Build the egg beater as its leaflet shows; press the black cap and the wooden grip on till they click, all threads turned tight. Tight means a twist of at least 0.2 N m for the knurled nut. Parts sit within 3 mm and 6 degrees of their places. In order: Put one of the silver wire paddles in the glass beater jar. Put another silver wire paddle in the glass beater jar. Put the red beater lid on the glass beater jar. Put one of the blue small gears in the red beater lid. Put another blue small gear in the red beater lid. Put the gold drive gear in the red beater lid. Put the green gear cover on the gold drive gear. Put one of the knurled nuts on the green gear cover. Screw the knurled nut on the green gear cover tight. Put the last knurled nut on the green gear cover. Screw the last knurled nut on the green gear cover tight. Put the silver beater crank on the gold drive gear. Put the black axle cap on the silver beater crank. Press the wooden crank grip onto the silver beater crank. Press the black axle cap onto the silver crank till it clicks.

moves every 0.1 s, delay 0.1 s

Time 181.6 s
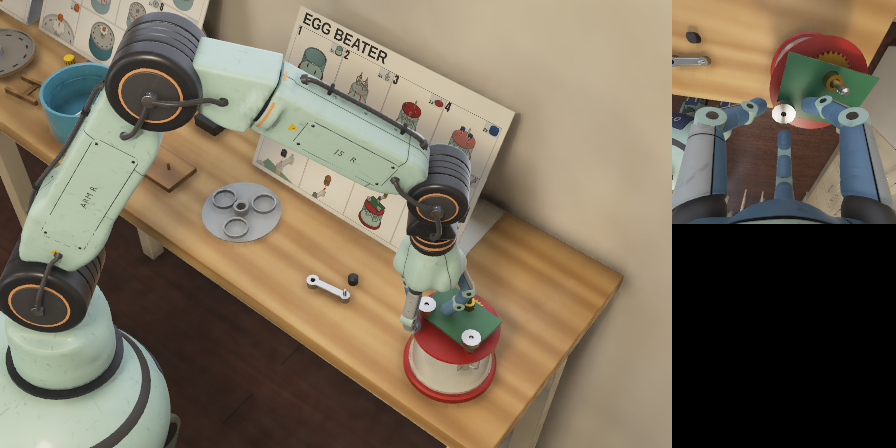C550 R536757436500600500551500414045t500469646i527516647m474516647e457659444

R502499504t500510500i491495500m509495500
Rt500509501i493496501
Rt500510496i488493495m512493494
Rt500520489i475485483m526485482
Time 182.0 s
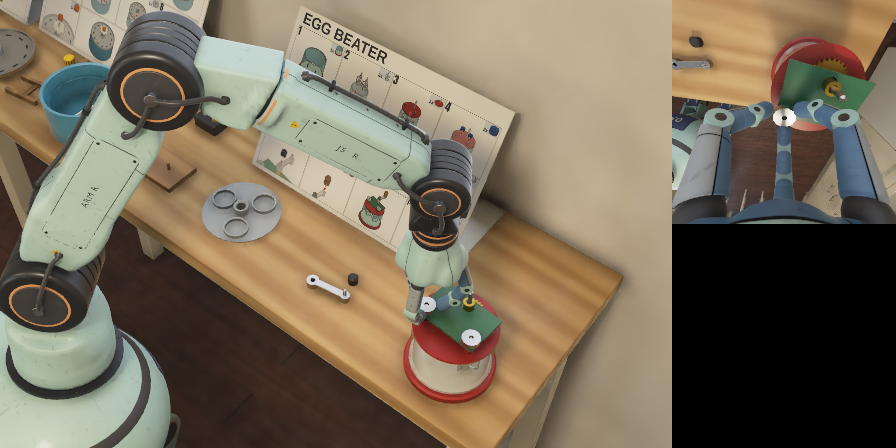C550 R537757438500600500551500414026t500479646i518511646m483510646e458659445

Rt500522486i471484478m529483478
Rt500519489i475486482m525486482
R500500499500498500500t500516491i479488486m522488486
R499501498500495500500m522488485
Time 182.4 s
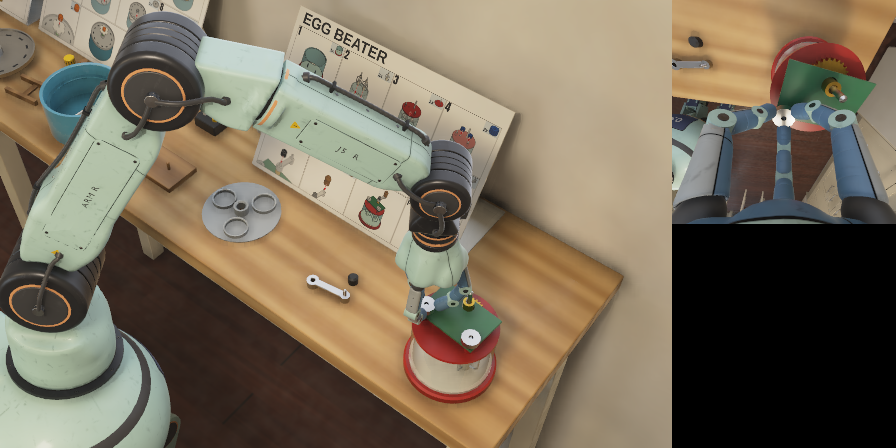C550 R537757438500600500551500414020t500482644i516509644m485508644e458659445

R499500497500493500500i478488485
R499500497500493500500t500513494i483490490m518490490
Rt500504498i494497497m506497497
Rt500499500i501500500m499501500
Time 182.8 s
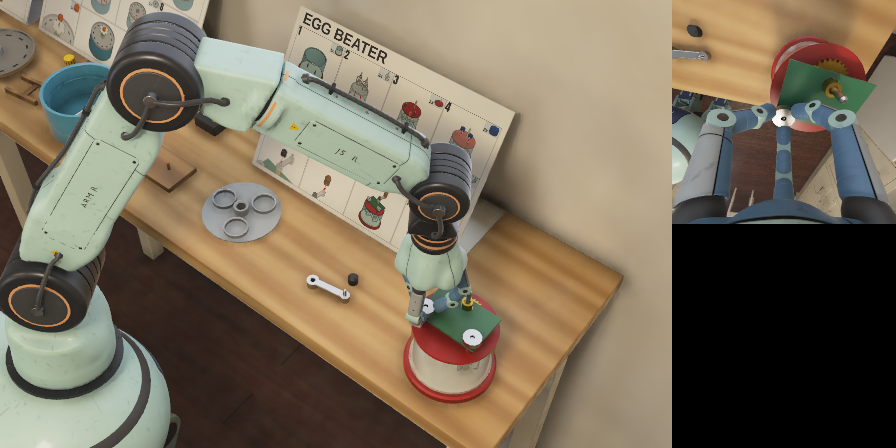C550 R536757437500600500559500419020t500481644i516509644m485508644e458659444

Rt500497500i503502500m497502500
Rt500497500i503502500m497502500
hold
Ri502501500m498502500
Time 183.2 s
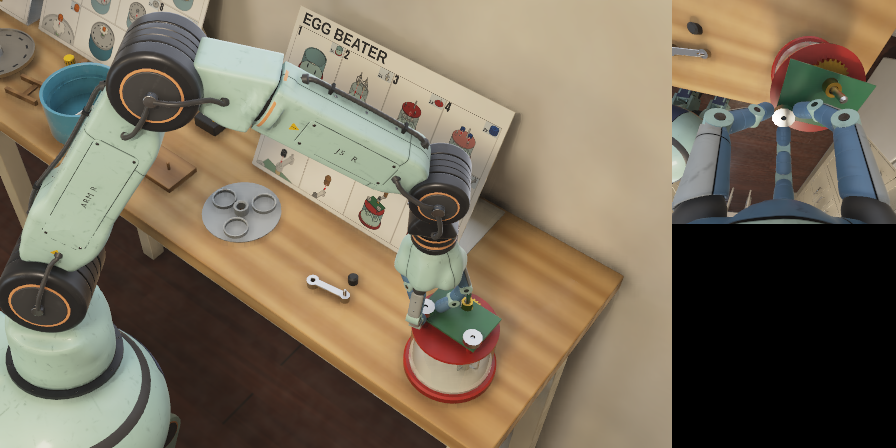C550 R536757437500600500559500419026t500478645i519510644m482510644e458659444

Rt500497501i503502501m496503501
Rt500496502i503502502m496503502
Ri503502502m496502502
Rt500497501i502502501
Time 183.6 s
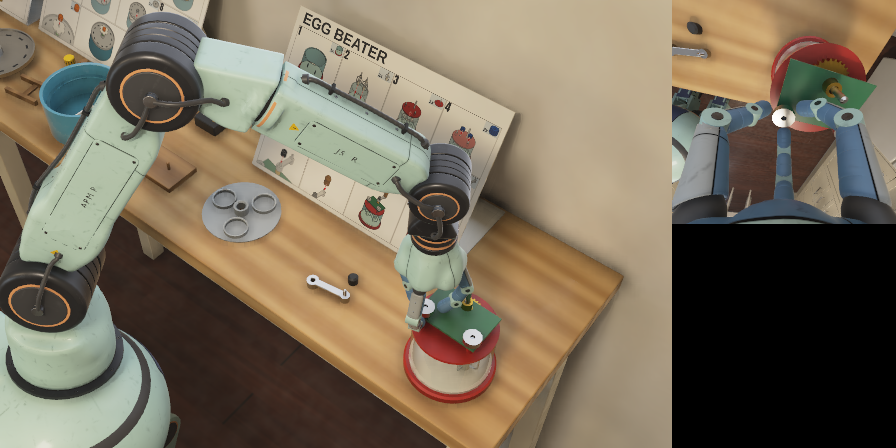C550 R536757437500600500559500419037t500473646i523514646m477513646e458659444

Ri502501500m498501500
Rm499501500
R500499500t500504500i497498500m503498500
R500491500t500508498i491495497m510495497
R499483501t500504500i497498500m503498500
R492479507500497500500t500508497i490494496m510494496
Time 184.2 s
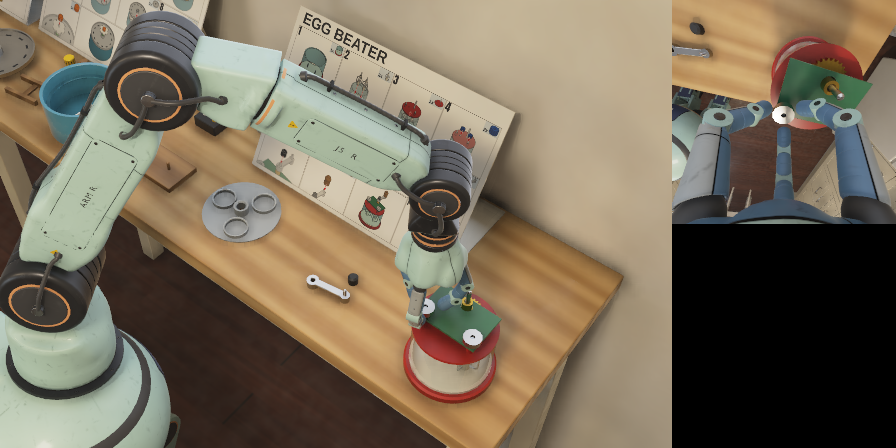C550 R536754437500600500559500419028t500478646i519511645m481511645e457659444

R483481515500495500500t500516493i481489490m519489490
R473491524500493500500t500498501i502501501m497502501
R465501531500491500500i508505504
R462510533500490500500
